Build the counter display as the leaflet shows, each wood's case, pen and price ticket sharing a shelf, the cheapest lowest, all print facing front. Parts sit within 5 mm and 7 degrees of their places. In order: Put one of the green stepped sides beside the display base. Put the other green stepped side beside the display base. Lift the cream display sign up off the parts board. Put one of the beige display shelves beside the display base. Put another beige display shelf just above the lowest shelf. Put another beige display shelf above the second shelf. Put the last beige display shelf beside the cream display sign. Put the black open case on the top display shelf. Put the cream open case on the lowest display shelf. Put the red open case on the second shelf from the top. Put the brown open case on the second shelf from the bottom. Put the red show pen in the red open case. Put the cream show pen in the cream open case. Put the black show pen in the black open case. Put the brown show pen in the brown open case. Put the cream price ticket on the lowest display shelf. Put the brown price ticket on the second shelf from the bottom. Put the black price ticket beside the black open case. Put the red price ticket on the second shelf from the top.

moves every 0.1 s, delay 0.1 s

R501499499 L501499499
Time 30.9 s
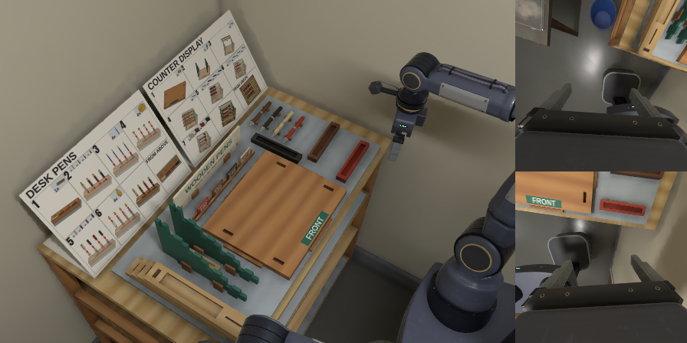C552 R587745471500600500533500594110e647675422 L500734315500600500533500594110e574677287

R501500500 L501500499
Re499496500 Le500496500
Re499491501 Le500491500
R501500499e499487501 L501500500e500487499
Re498484502 Le500484499
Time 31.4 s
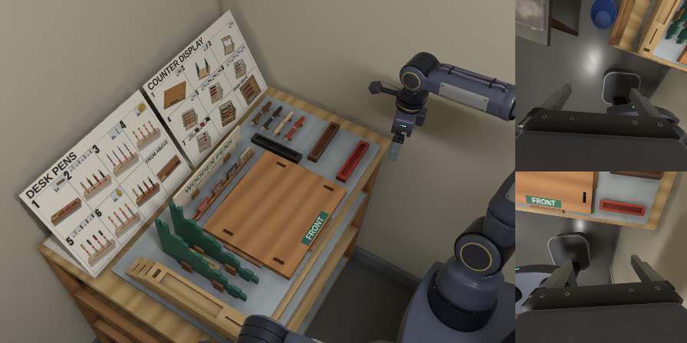C552 R587746471500600500533500594110e647674422 L500734315500600500533500594110e573675287

Re497481502 Le499482500
Re496480503 Le499480500
Re496479504 Le498480500
Re496479504 L501499499e498479500
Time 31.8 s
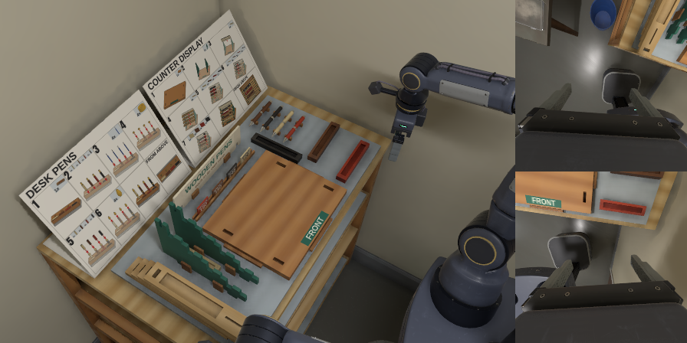C552 R587746471500600500533500594110e646667423 L500734315500600500533500594110e573668287

Re496480504 Le498481501
R501499499e496483504 Le498483501
Re496486503 Le498486501
R501498500e497489502 L501498500e498489500
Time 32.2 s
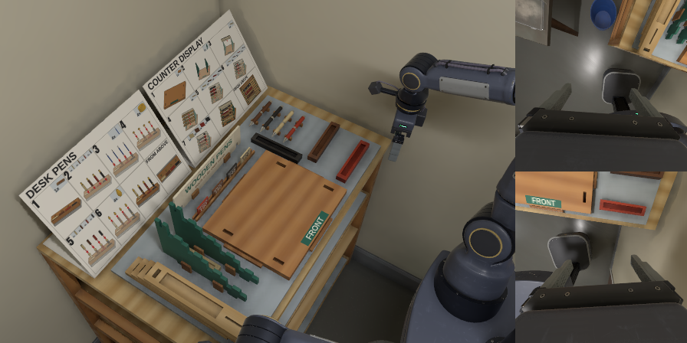C552 R587746471500600500533500594110e644659425 L500734315500600500533500594110e572660287

Re498493501 Le499493500
hold
hold
R501499498 L501499499
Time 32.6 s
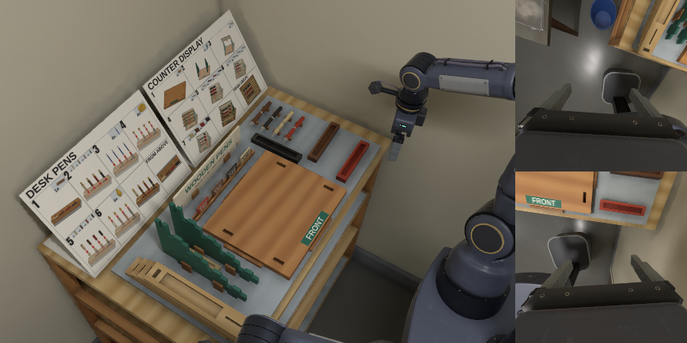C552 R587746471500600500533500594110e643655426 L500734315500600500533500594110e571657288

R498499491
R495499482
R492499474
R491499470
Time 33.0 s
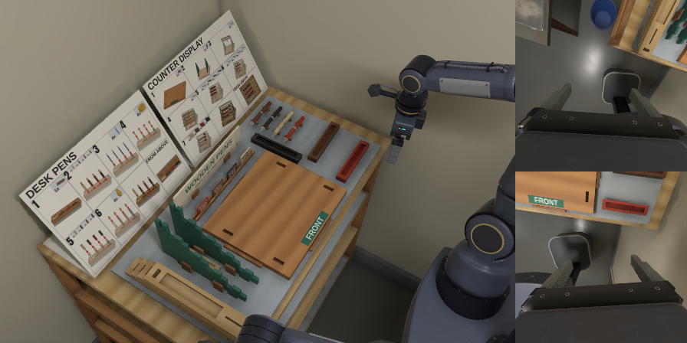C552 R586746468500600500533500594110e644656425 L500734315500600500533500594110e571657288

R492499473
R494499482
R498499490
hold
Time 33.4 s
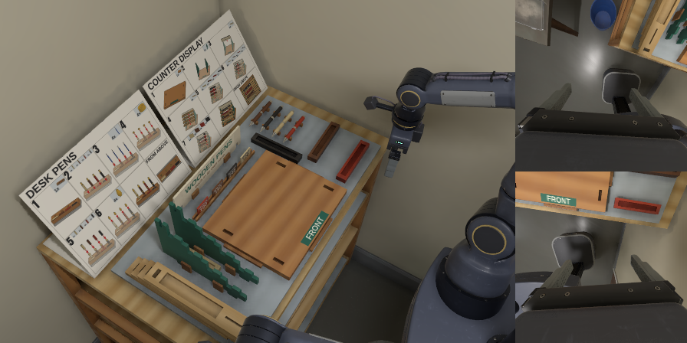C552 R583746458500600500533500594110e646656423 L500734315500600500533500594110e571657288

R501499499
hold
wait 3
R502499499
hold
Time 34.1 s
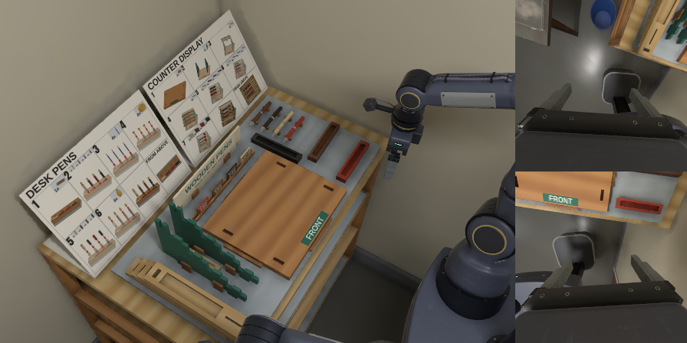C552 R582745457500600500533500594110e646656423 L500734315500600500533500594110e571657288

hold
hold
hold
B506495495
B515486488
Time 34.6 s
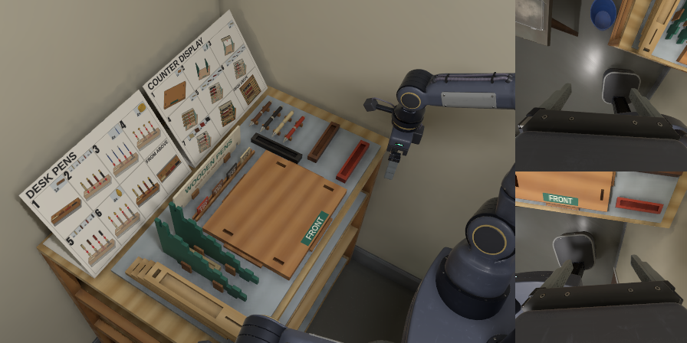C552 R583745457500600500533500594110e646656423 L500734315500600500533500594110e571657288

B526476479
B535468471
B541462466
B545457462
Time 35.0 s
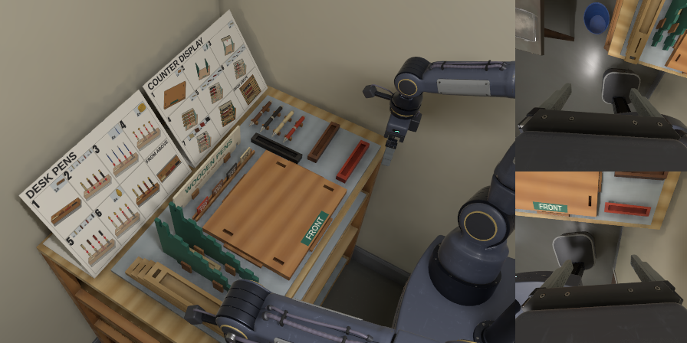C552 R583745470500600500538500593110e644656433 L493734333500600500538500592110e562657302

B546456461
B545458463
B540463468
B532470473
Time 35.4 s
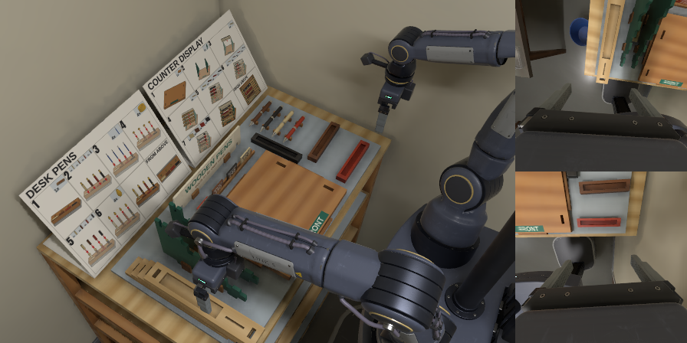C552 R584746497500600500548500588110e642656454 L480734371500600500548500588110e546657332

B523478480
B512489489
hold
hold
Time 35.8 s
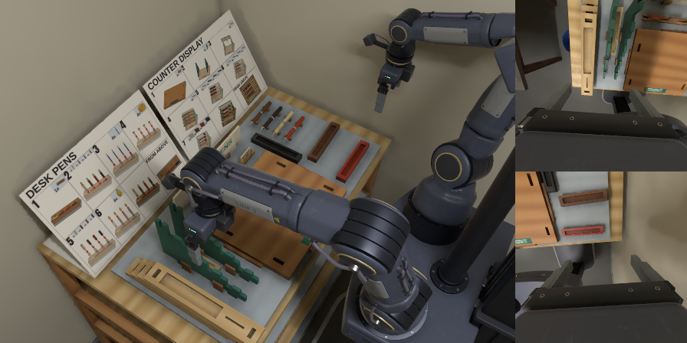C552 R587746512500600499553500585110e642655464 L476734392500600499553500585110e540657348

hold
hold
hold
hold
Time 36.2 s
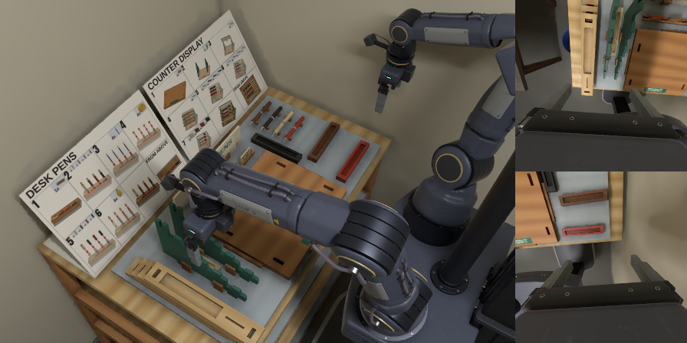C552 R587745511500600500553500585110e642656465 L476734391500600500553500585110e539657349

hold
L497508509500500500487
L492517520500500500466
L488527531
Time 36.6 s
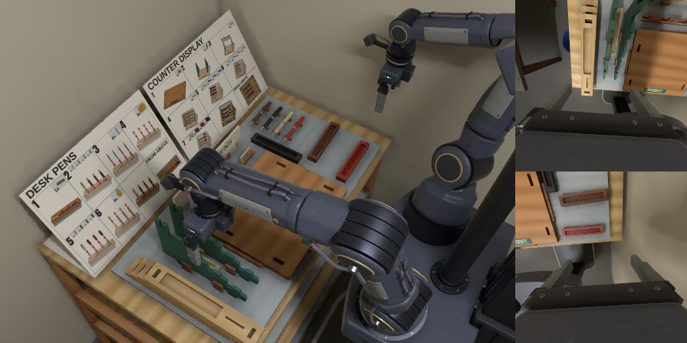C552 R587745511500600500553500585110e642655465 L475735392500600500553500585110e538657350

L486531537500500500460
L485535540500500500466
L484536541501500501460
L484536540
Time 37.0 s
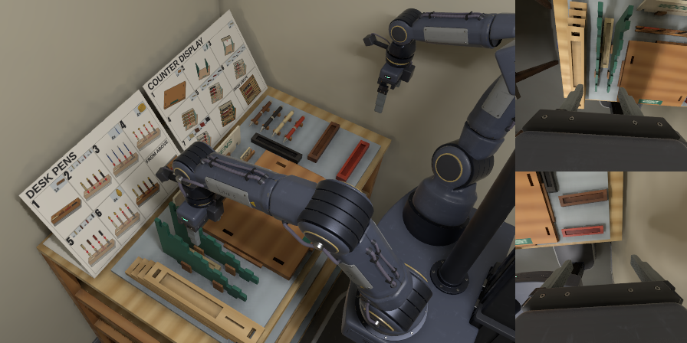C552 R587745511500600500553500585110e642656465 L469747406501600499553500585059e527662361

L486534537501500501488
L491531525
L496524511
L499514502
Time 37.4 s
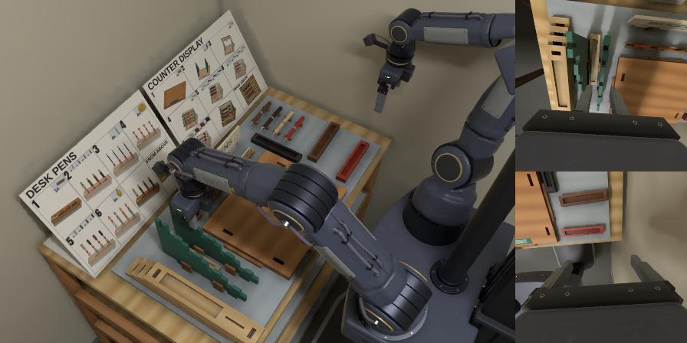C552 R587745512500600500553500585110e642656464 L463762421500600500553500585032e517669374

hold
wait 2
L501499499
hold
L502499498
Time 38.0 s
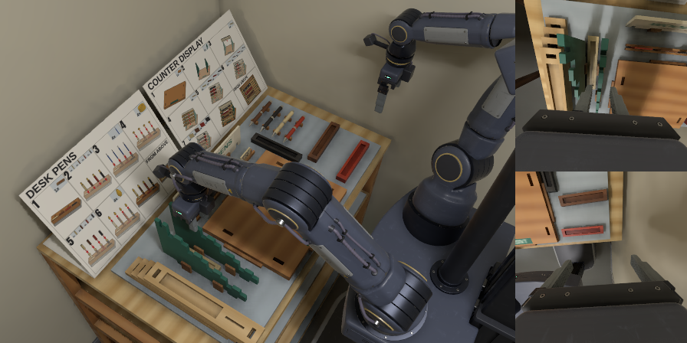C552 R587745511500600500553500585110e642656464 L463765422500600500553500585032e516671375

hold
hold
hold
L501508498
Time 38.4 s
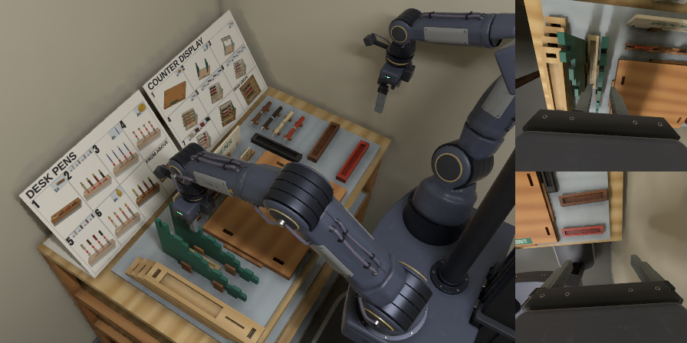C552 R587745511500600500553500585110e642656464 L463765421500600500553500585032e516670375

L501518497
L501525496
L501525498
L501522499
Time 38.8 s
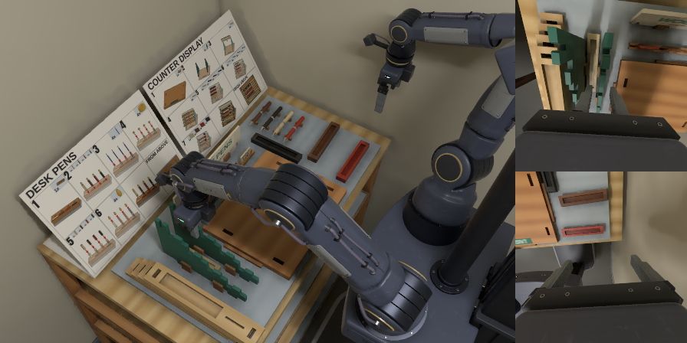C552 R587745511500600500553500585110e642656464 L463773420500600500553500585032e514672376

L501516499
L501509499
hold
hold
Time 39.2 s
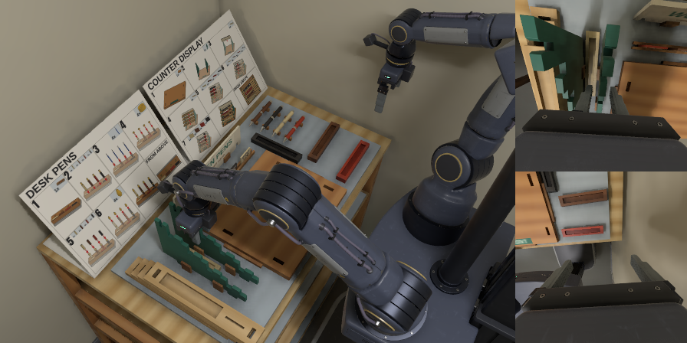C552 R587745511500600500553500585110e642656464 L464779420500600500553500585032e512675378

L501499499500500500468
hold
hold
hold
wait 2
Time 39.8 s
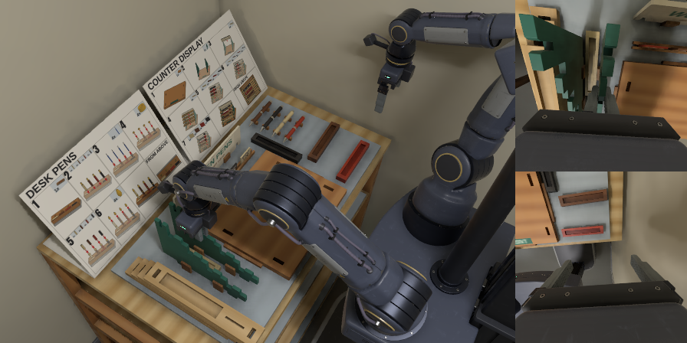C552 R587745511500600500553500585110e642656464 L464779420500600500553500585009e512675378

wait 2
L500491499
L500482499
L500476500
L502476501
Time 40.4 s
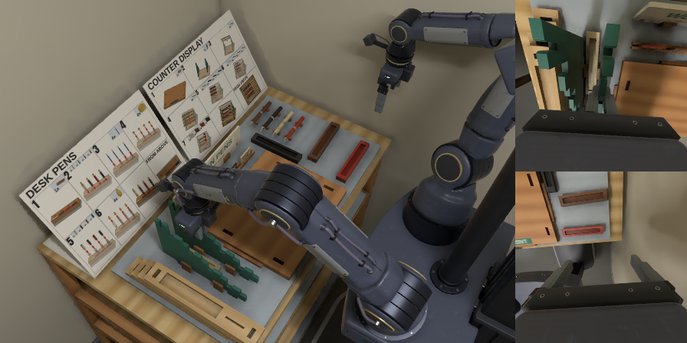C552 R587745511500600500553500585110e642656464 L463776420500600500553500585009e513673377

L509477509
L518478519
L528486531
L535494540
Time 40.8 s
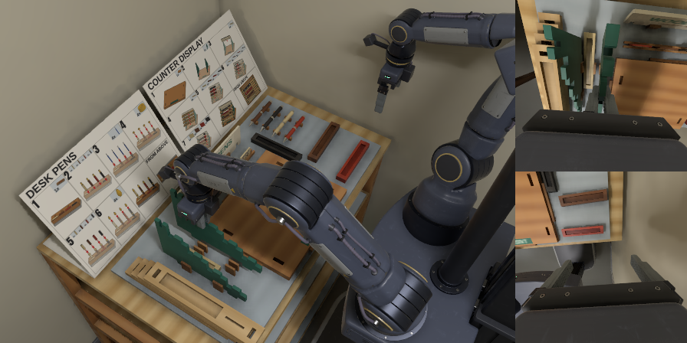C552 R587745511500600500553500585110e642656464 L467767424500600500553500585009e517670377

L539499544
L539499544
L539499543
L539499543
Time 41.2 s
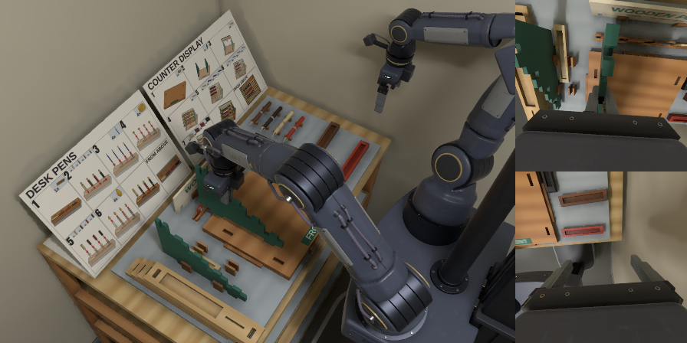C552 R587745511500600500553500585110e642656464 L481766442500600500553500585009e521669385

L540499544
L539499544
L538499544
L539499544
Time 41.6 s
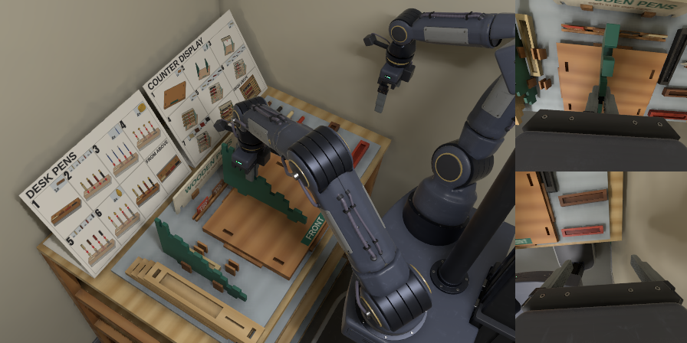C552 R587745512500600500553500585110e642656464 L497766460500600500553500585009e527671397

L539499544
L539499543
L538499542
L536501539
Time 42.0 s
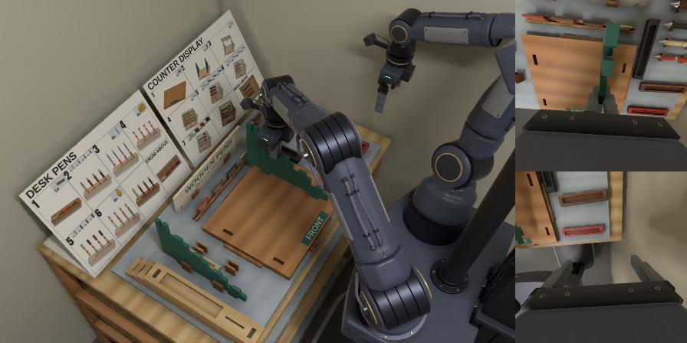C552 R587745512500600500553500585110e642656464 L512766478500600500553500585009e533675410

L523509526
L511516512
L502513502
hold
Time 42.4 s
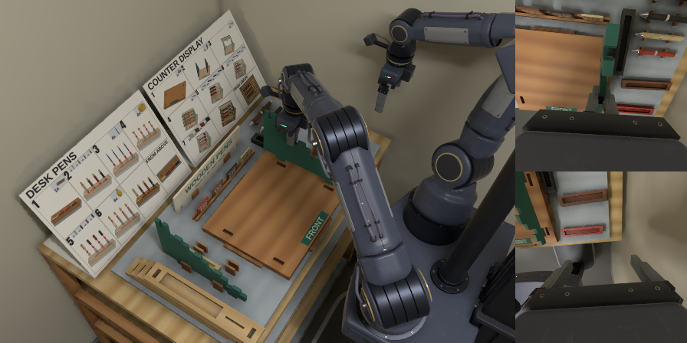C552 R587745512500600500553500585110e642656464 L522769490500600500553500585009e538681419

hold
hold
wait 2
L499499498
hold
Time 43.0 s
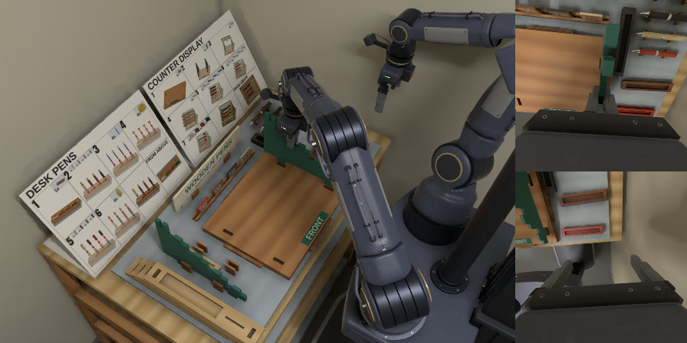C552 R587745512500600500553500585110e642656464 L522771490500600500553500585009e538681419

hold
hold
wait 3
L501503498
L501508497
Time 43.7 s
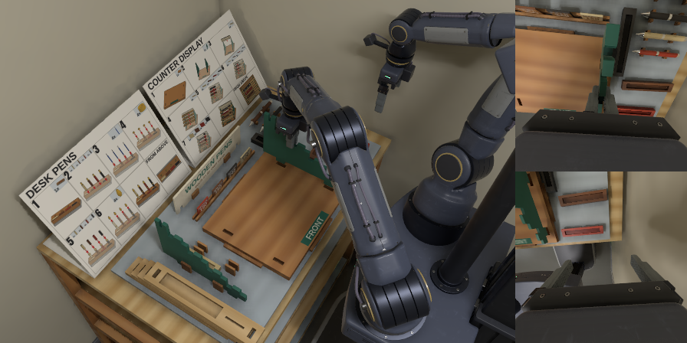C552 R587745512500600500553500585110e642656464 L522771490500600500553500585009e538681419

L501511497
L500510498
L501509499
L500508498
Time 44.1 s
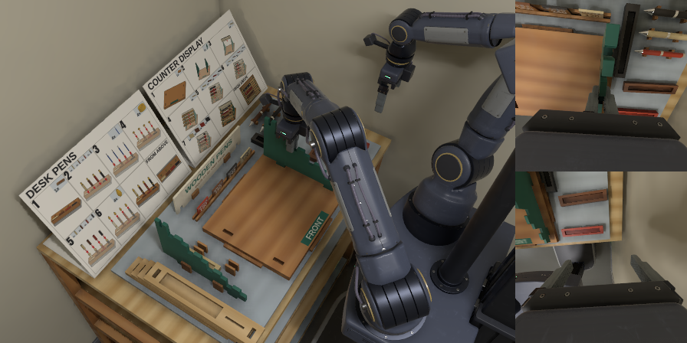C552 R587745512500600500553500585110e642656464 L522775490500600500553500585009e537683420

L501505498
L500502499
hold
hold
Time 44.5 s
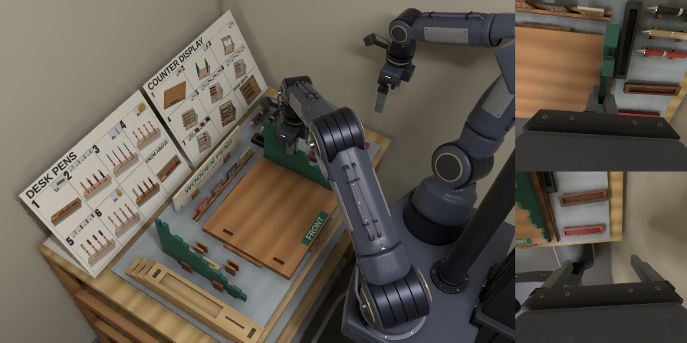C552 R587745512500600500553500585110e642656464 L522777490500600500553500585009e537684421

L500499499500501500513
hold
hold
L501499498
hold
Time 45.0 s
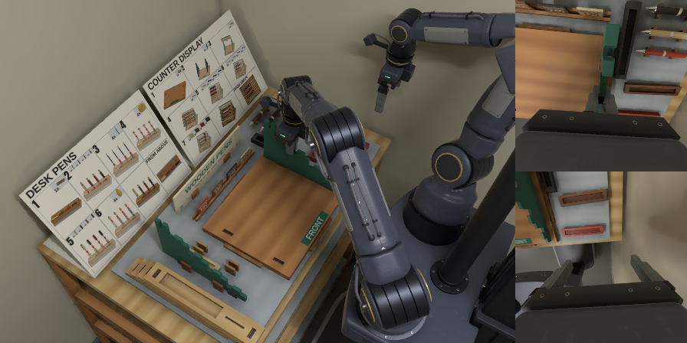C552 R587745512500600500553500585110e642656464 L522777490500600500553500585013e537684421

hold
hold
hold
L500489499
R498499498500499500491 L500478499
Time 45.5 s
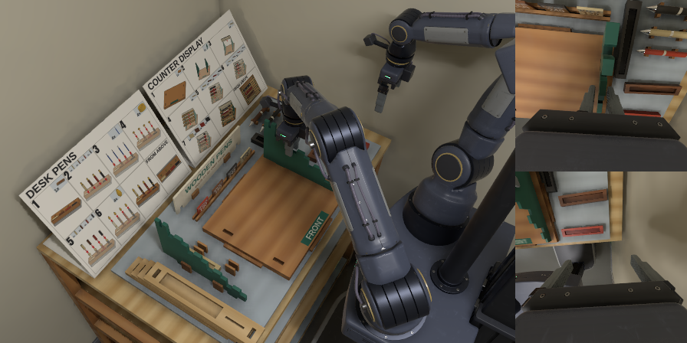C552 R587745512500600500553500585110e642656464 L523777490500600500554500584022e537684421

R488497497501496501500 L500470499
R476495495501491502476 L499467497
R462492493502486503500 L494462491
R452490491502482503474 L487460483500500500503
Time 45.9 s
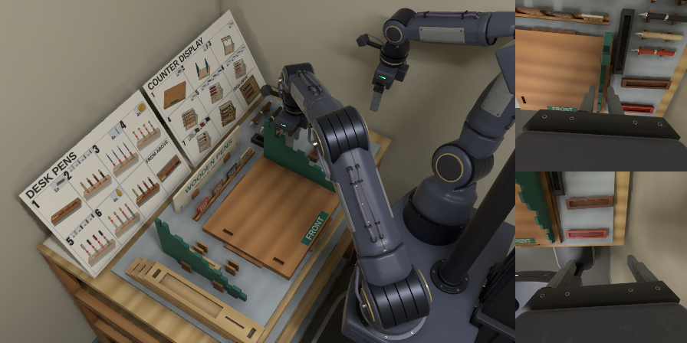C552 R581744511498600501545500589090e641656466 L522765489500600500554500584022e538680418

R448489490502481504500 L476473469
R447490490501481505485 L467489459
R447491490501481505500 L461499453
R447492490501481505488 L461501452
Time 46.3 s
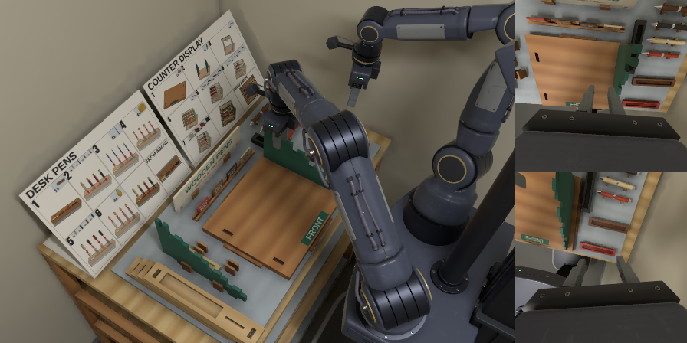C552 R559740507493600501520500598057e633657475 L511756476500600500554500584025e535672407

R448495490500481505500 L462502453
R447498490500480505490 L462502452
R448502490500480505500 L462502453
R447504490500480505494 L461501452500499500504
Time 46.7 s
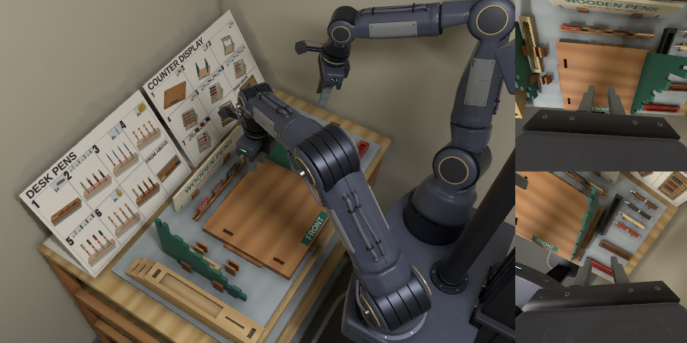C552 R538739503487599499492500600036e621659484 L496757458500600500554500584025e529668394

R447508489500481505500 L461502452
R448512489499481505495 L462502453500500500505
R448516489499480505500 L462502453
R448520490499480505500 L462502453
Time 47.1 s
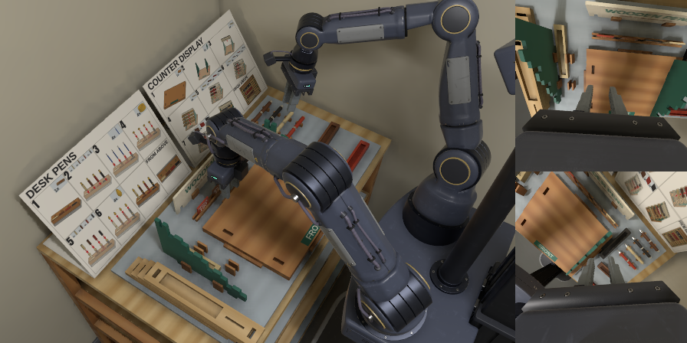C552 R516743499482598493465500594025e604666492 L480758438500600501553499585030e524666383

R449524490498481504500 L462502453
R450527490498482504500 L461501452
R451529490498482504500 L462502453499500500503
R452530490498482504500 L465504457
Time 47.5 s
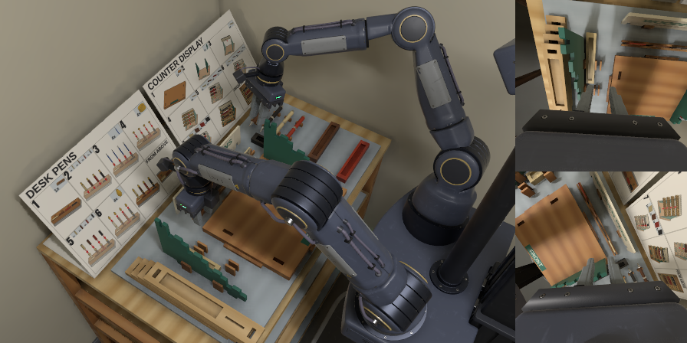C552 R495753495480597485441500581025e586677497 L464759419500600501553499585033e519667374

R453529490497482504500 L477511472
R453530490497482504500 L489517486500500501500
R455529491497483504500 L498513496
R459529492497484503500
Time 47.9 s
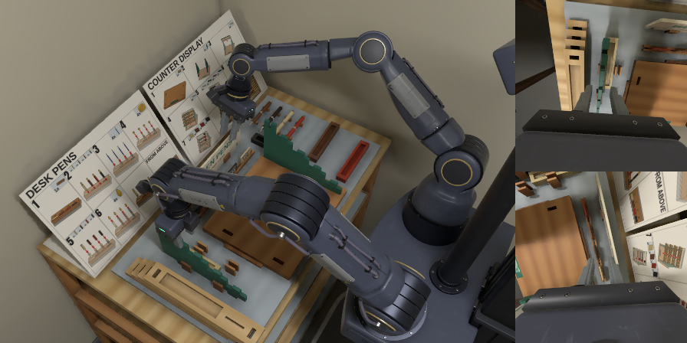C552 R475766491480595475423500563025e567695498 L456764409500600500553500585033e515670370

R473527495498489502500
R488525497
R498515500501499501500 L502499500
hold
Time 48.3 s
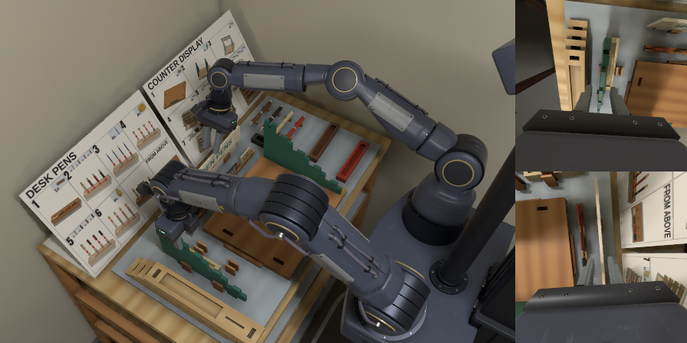C552 R465776488482594471415501553025e553713492 L455765409500600500553500585033e515670370

R502500500
hold
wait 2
L502499501
R502499501
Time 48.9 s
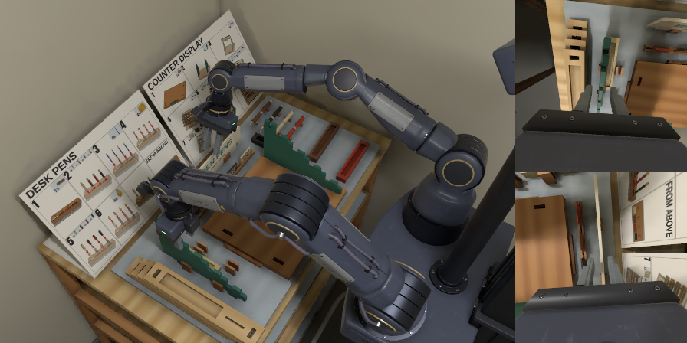C552 R465777489482594471415500553025e553713492 L456765409500600500553500585033e515670370

L502499501
hold
hold
hold
R501499499 L501509500
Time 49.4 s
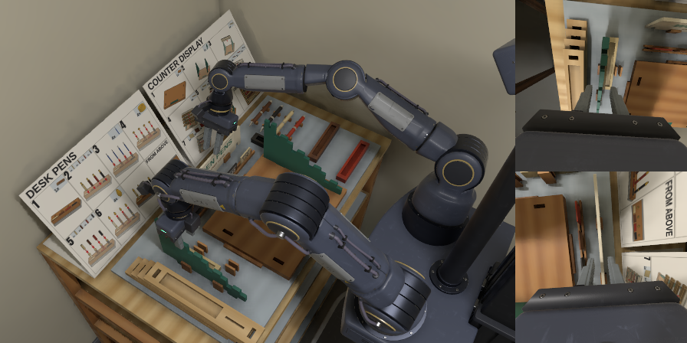C552 R465777489482594471415500553025e553713492 L456765409500600500553500585033e515670370

L501519500
L502526499
L502526499
L501523499
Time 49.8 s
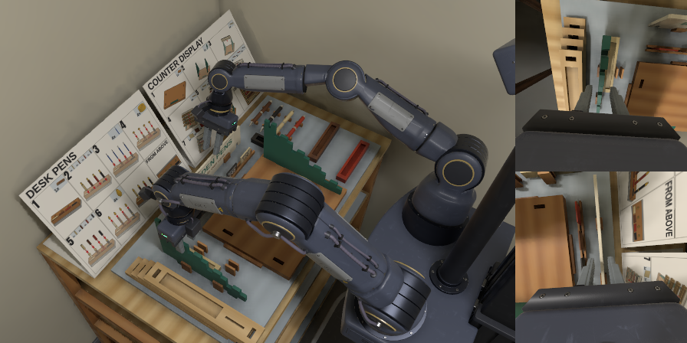C552 R465777489482594471415500553025e553713492 L456771409500600500553500585033e513672372

L501517500
L501508500
hold
hold
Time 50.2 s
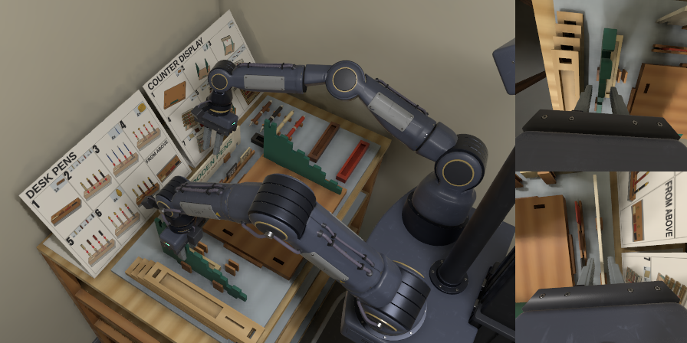C552 R465777489482594471415500553025e553713492 L456779409500600500553500585033e510675373

L501499500500500500467
hold
hold
hold
hold
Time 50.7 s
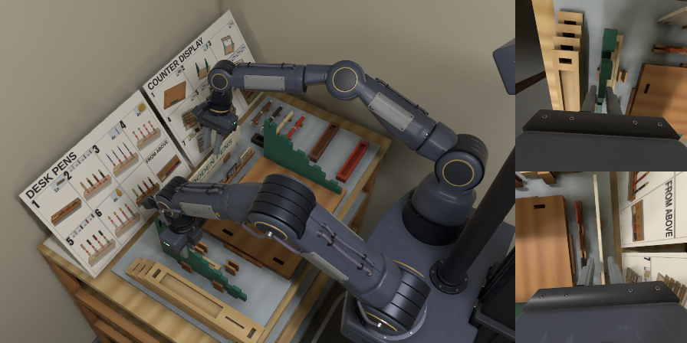C552 R465777489482594471415500553025e553713492 L456779409500600500553500585010e510675373

hold
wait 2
L501492500
L501484500
L501477500
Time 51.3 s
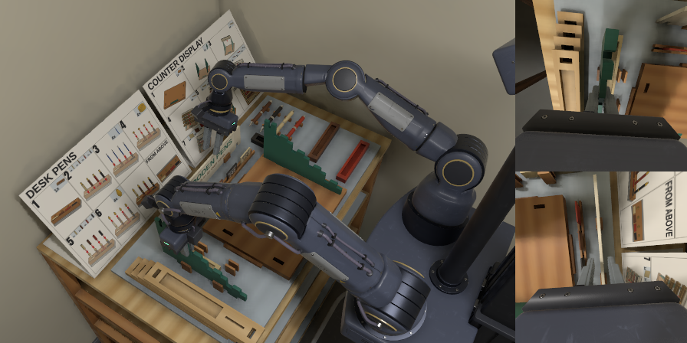C552 R465777489482594471415500553025e553713492 L456777409500600500553500585009e510675373

L502475500
L505469503
L511464507
L524473517
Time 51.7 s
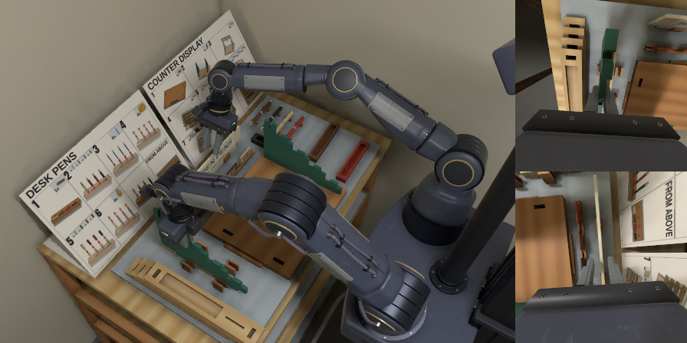C552 R465777489482594471415500553025e553713492 L457766410500600500553500585009e514671371

L537489526
L544502532
L545506533
L545509532
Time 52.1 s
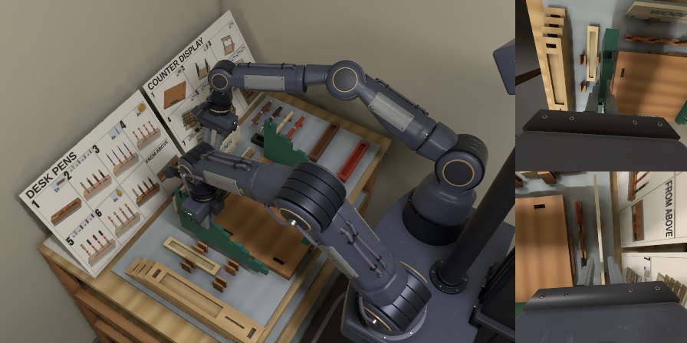C552 R465777489482594471415500553025e553713492 L471763421500600500553500585009e521666372

L541510529
L527515518
L513518508
L503513501
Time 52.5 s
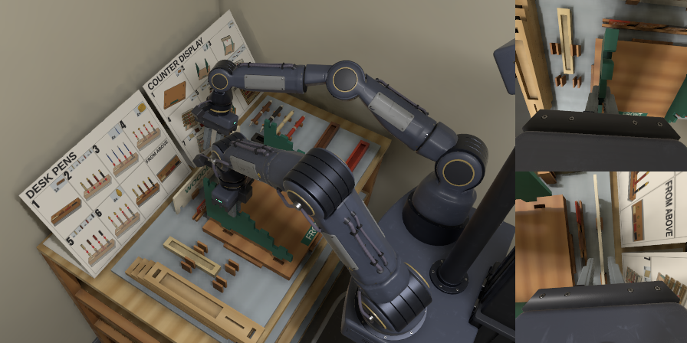C552 R465777489482594471415500553025e553713492 L485768431500600500553501585009e524665378

hold
hold
hold
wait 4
R502506500 L501504499
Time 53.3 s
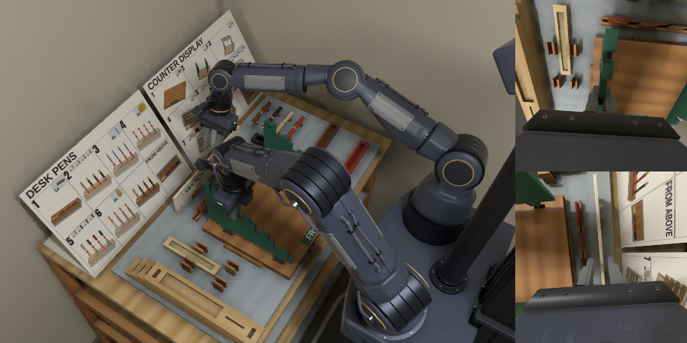C552 R465777489482594471415500553025e553713492 L485771431500600500553500585009e523666380

R501514500 L500508499
R501520500 L500511499
R501520499 L501510499
R502517499 L502510499
